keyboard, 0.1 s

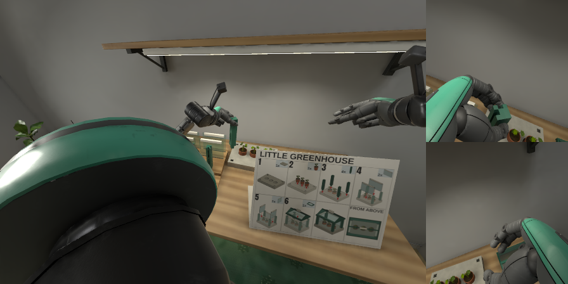R 376 218 396, -47 67 57, 77 1 63, 35, tips 15 22 124, 24 72 125, 6 72 125, -10 40 66, -21 39 59. L 76 293 532, 76 61 21, 27 0 -96, 19, tips 15 -30 124, 24 -64 125, 6 -64 125, -10 -43 56, -22 -42 50. Base. Head 60 35. Camera 587, -2 60 80, 100 4 0

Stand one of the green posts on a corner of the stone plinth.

L> d23 f5 s4 e4 x15
